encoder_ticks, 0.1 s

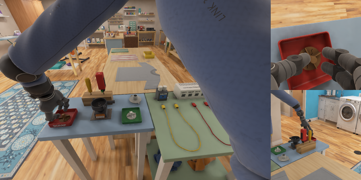R joints 132 -16 -112 105 -47 4 -135, 597 395 65, 37 24 -90, 92 -23 32, 20, tips 0 -22 176, 15 20 178, -15 21 178. Torso joints 525. Base. Camera 145 -4 500, 83 -4 -56, -5 -100 0
3554,1871,771,3239,1514,2099,512,20,0,-22,176,15,20,178,-15,21,178,525,0,0,2048

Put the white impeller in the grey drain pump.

3585,1895,797,3239,1494,2138,518,20,0,-22,176,15,20,178,-15,21,178,525,0,0,2048
